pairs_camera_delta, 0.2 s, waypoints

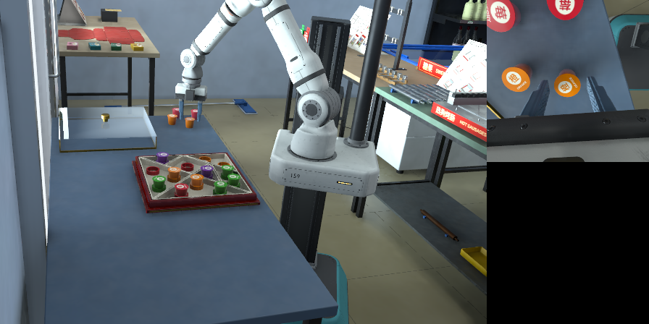R -199 -168 1964, -8 91 40, 99 10 -2, 54. Base. Camera 1478, 9 -91 -40

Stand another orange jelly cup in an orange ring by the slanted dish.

position x=+0 y=+5 z=+2 rotation rx=+0.0 ry=+0.0 rz=+0.1 | base forward=+0 left=+0 turn_left=+0.0
